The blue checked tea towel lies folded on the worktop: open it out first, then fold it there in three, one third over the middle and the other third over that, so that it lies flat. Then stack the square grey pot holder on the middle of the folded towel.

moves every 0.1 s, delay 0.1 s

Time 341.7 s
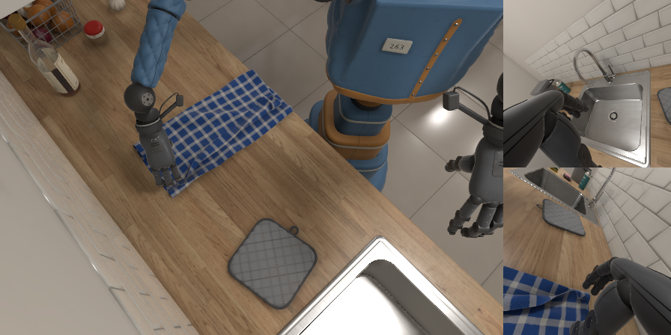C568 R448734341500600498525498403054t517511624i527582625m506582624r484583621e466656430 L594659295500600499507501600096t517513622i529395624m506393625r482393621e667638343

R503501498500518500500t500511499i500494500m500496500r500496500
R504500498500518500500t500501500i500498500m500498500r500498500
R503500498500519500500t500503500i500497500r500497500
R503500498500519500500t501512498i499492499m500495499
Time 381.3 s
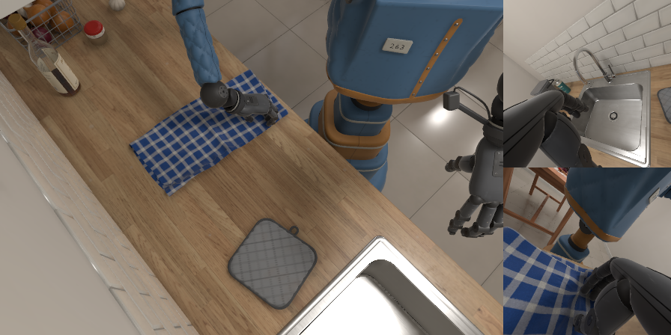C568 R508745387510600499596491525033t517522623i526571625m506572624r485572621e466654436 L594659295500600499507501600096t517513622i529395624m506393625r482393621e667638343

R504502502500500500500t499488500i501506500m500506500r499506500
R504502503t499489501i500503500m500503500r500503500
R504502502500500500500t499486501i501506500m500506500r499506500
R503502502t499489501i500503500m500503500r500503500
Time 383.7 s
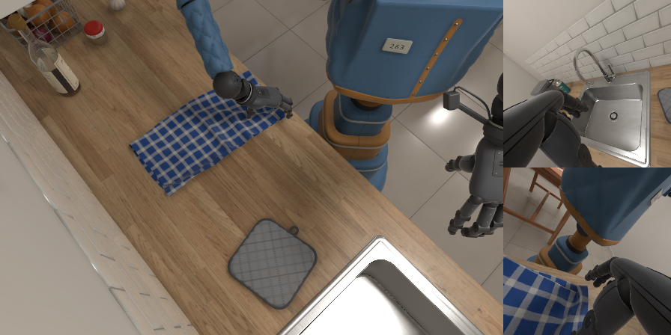C568 R514739390506600498597495523095t518490623i529601625m506602625r483602621e466651439 L594659295500600499507501600096t517513622i529395624m506393625r482393621e667638343

R478493518501513500500t499506501i500499500m500499500r500497500
R474492522501516501500t500513502i500495501m500497500r500495500
R472492523500517501500t500502500i500496500m500495500r500497500e511481532
R472492522501517501500t500508501i500495501m500497500r500496500
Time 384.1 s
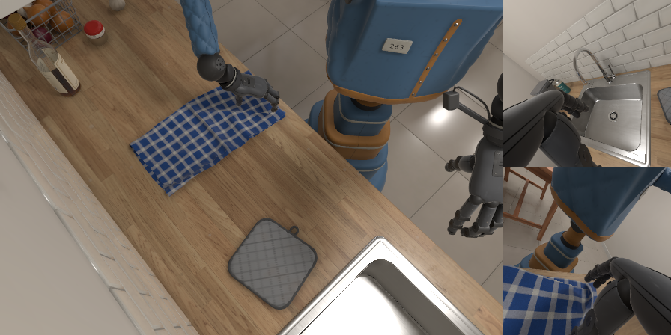C568 R504737398505600498600496503082t517500625i528597625m506599625r483598621e469642449 L594659295500600499507501600096t517513622i529395624m506393625r482393621e667638343

R472492522501517501500t500497499i500501499r500499500
R473492522501517501500t500500499i500498499m500495500r500496500
R473492522501517501500t500500499r500496500
R474492521501516501500t500503500i500495500m500495500r500496500
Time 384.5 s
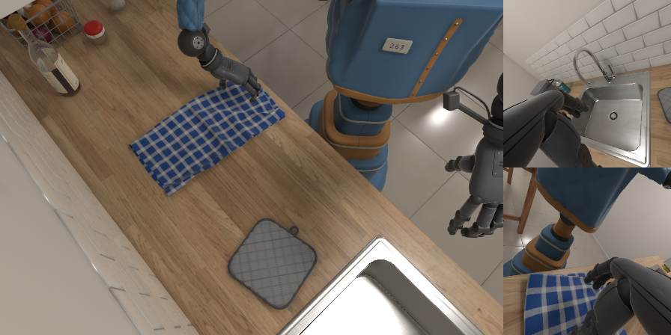C568 R491734407503600498597497477077t517500624i528594625m506594625r483594621e475635462 L594659295500600499507501600096t517513622i529395624m506393625r482393621e667638343

R479493517501513501500t500504500m500499500r500497500
R485495512501509501500t500515500i499491501m500496500
R493497507t500501500i500498500m500499500
R499498503500501500500i500501500m500499500
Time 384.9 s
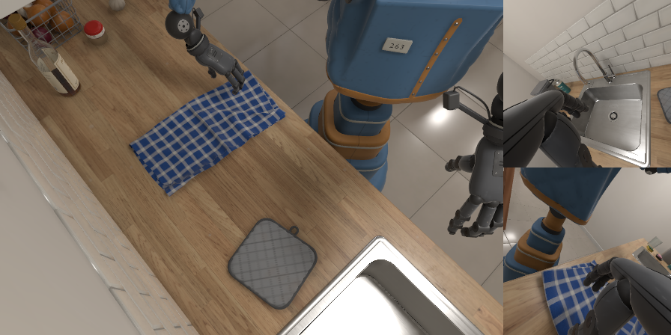C568 R483732413502600499592498460062t517510624i527587625m506590625r483591621e479632470 L594659295500600499507501600096t517513622i529395624m506393625r482393621e667638343

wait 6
R501499501
hold
hold
hold
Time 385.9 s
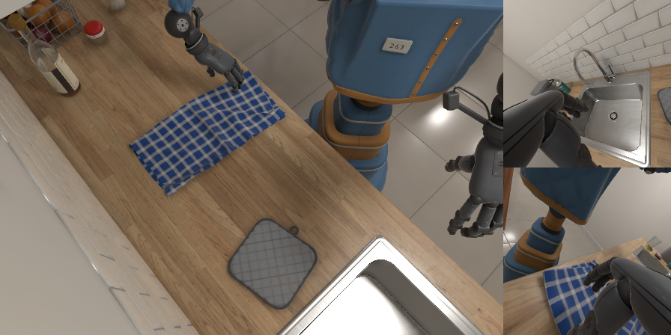C568 R482732414502600499592498460069t517504624i527590625m506590625r483591621e480632470 L594659295500600499507501600096t517513622i529395624m506393625r482393621e667638343

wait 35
R496498491500503500500t500498500i500502500m500501500r500501500
R490498480500506500500t500496500i500504500m500504500r500503500
R484498469500508500500
R480497461500510501500t500496500i500503500m500503500r500503500
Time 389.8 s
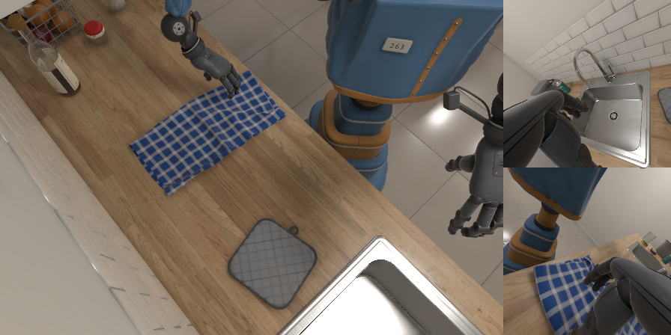C568 R479731408502600499589498455074t517501624i528592625m506592625r483592621e478633468 L594659295500600499507501600096t517513622i529395624m506393625r482393621e667638343

R478497457500512501500t500496500i500503500m500503500r500504500
R477497457500512500500t500496500i500503500m500504500
R477498457499512500500t500496500i500504500m500505500r500504500
R477499456499512501500t500497500i500504500r500504500
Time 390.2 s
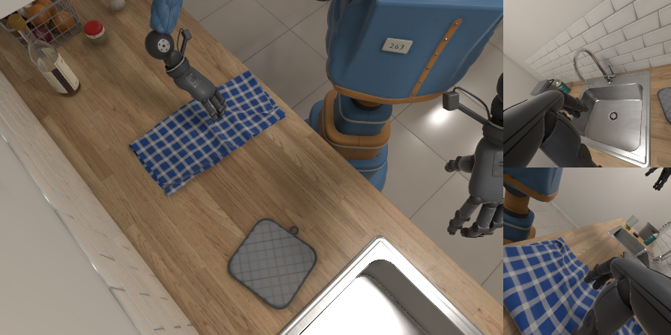C568 R469731389502600500580498440084t517496624i528596625m506597625r483597621e472639458 L594659295500600499507501600096t517513622i529395624m506393625r482393621e667638343

R477502456499513501500t500498500
R476505457500513501500m500501500
R476508458500514501500
R476510460499514500500
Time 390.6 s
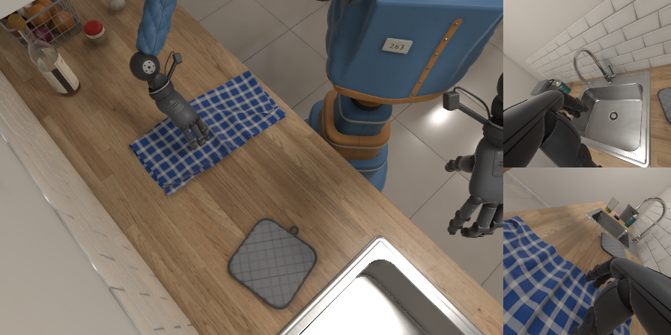C568 R458733369502600499567498426090t517494624i528600625m506600625r483600621e468647446 L594659295500600499507501600096t517513622i529395624m506393625r482393621e667638343

R478512464499513501500
R481514469500511501500
R489518482500506501500
R496520494
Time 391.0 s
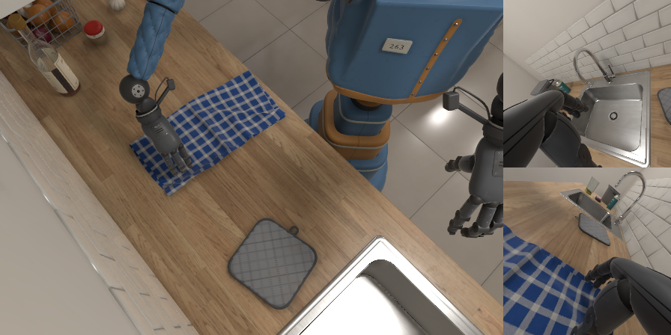C568 R449739353502600499552498415090t517494624i528600625m506600625r483600621e466655433 L594659295500600499507501600096t517513622i529395624m506393625r482393621e667638343

R499516500
R497510500
R490505497
R482501494
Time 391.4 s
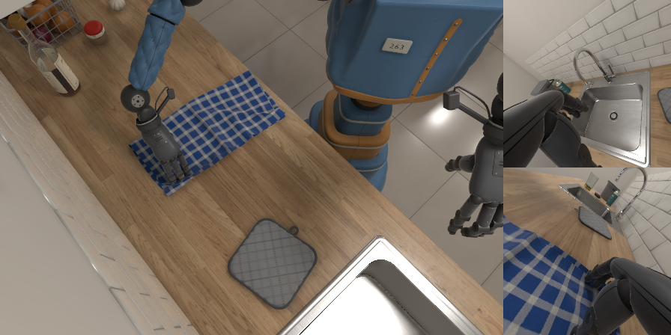C568 R447746352501600498552498415090t517493624i528600625m506600625r483600621e466659428 L594658295500600499507501600096t517513622i529395624m506393625r482393621e667638343

R479499493
R482494494500500500500
R490478499
R499463505t499502500i500498500m500497500r500498500
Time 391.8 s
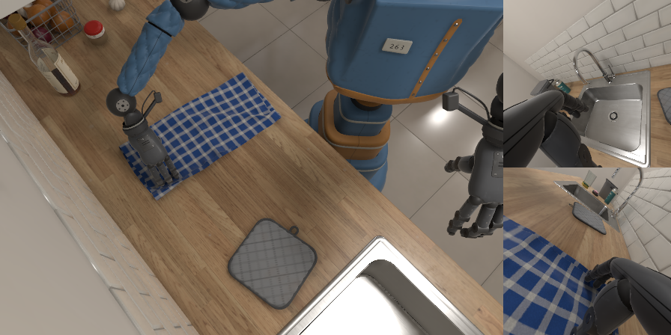C568 R439744349501600499552498415090t517493624i528600625m506600625r483600621e467664421 L594659295500600499507501600096t517513622i529395624m506393625r482393621e667638343

R508462521t500504500i500496500m500495500r500496500
R514470535t500506500i499494500m500493500r501494500
R515479542t500510500i499490500r501490500
R514485541t500510500i499490500m500495500r501489500
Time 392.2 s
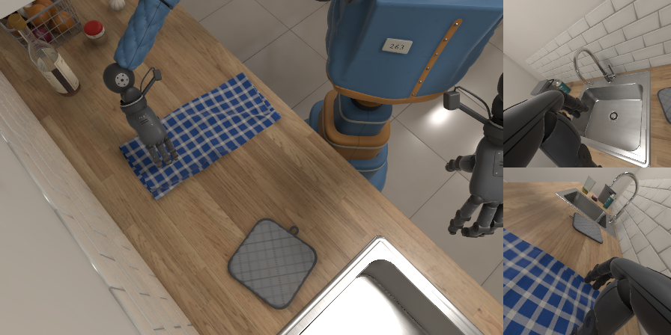C568 R442730359501600498552498415078t517499624i528594625m506594625r483595621e466654434 L594658295500600499507501600096t517513622i529395624m506393625r482393621e667638343

R512490532t500508500i500497500m500495500r500496500
R509493521t500502500i500497500m500495500r500497500
R505496511t500502500m500495500
Rt500507500i500496500m500498500
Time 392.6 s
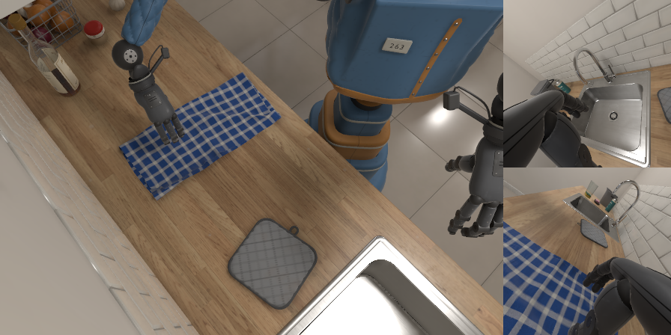C568 R446727371501600498552498414063t517507624i527587625m506588625r484587621e468646447 L594659295500600499507501600096t517513622i529395624m506393625r482393621e667638343

Rt500499500i500500499m500498500
Rt500504500i500498500m500497500
Rt500498500i500501500m500499500
hold
R501498501
hold
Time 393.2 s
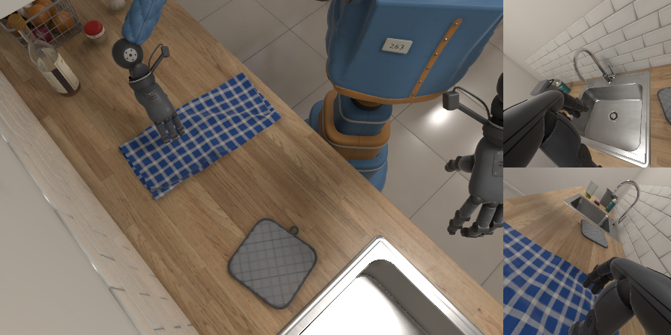C568 R446727372501600499552498415059t517509624i527585625m506585625r484586621e468645448 L594659295500600499507501600096t517513622i529395624m506393625r482393621e667638343

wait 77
R507498491500503500500t500498500m500501500
R513497479501507501500t500496500i500503500m500503500r500502500
R520497465502511501500
R524496457502514501500i500503500m500503500r500503500
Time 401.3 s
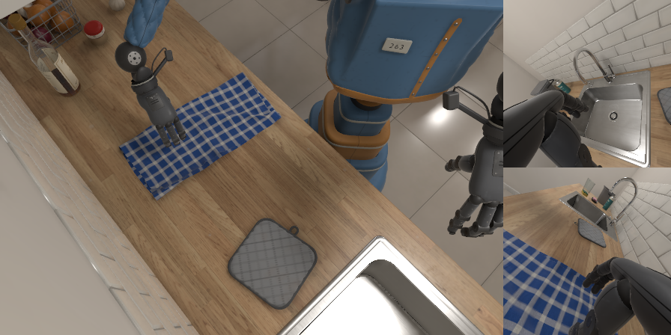C568 R449727367501600499548499412062t517507624i527586625m506586625r484586621e468645446 L594659295500600499507501600096t517513622i529395624m506393625r482393621e667638343

R522496460502513500500
R518496468501511500500t500498500i500502500m500502500r500502500
R516497473501510501500
R516497474501509501500t500497500i500502500m500502500r500502500
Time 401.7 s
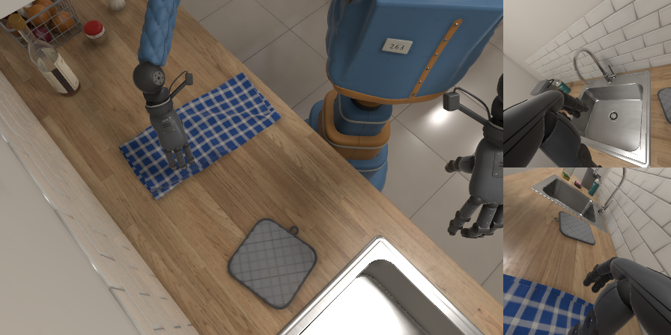C568 R457726350500600503531502405067t517505624i527589625m506589625r484589621e467648439 L594659295500600499507501600096t517513622i529395624m506393625r482393621e667638343

R515497473501509500500
R516497473501509500500t500497500i500502500m500502500r500503500
R516497473501509500500m500502500
R516497473501509501500i500502500m500503500r500502500
